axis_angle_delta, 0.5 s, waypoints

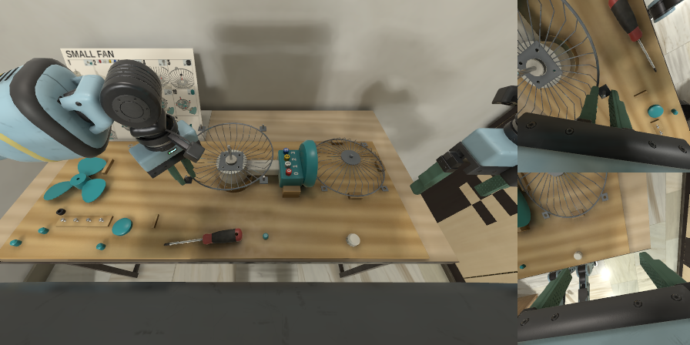R 373 -351 226, 1 0 -100, -2 -100 0, 110. L 446 172 156, 1 -3 -100, -71 70 -2, 18. Base. Head 0 55. Camera 201 0 516, 58 0 -82, 0 -100 0

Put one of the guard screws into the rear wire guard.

right position: 0.0 0.1 0.0
left position: -0.2 1.0 2.1; rotation: -0.44 -0.43 -0.79 0.6; gripper: 2.2
base: 0.0 0.0 0.0
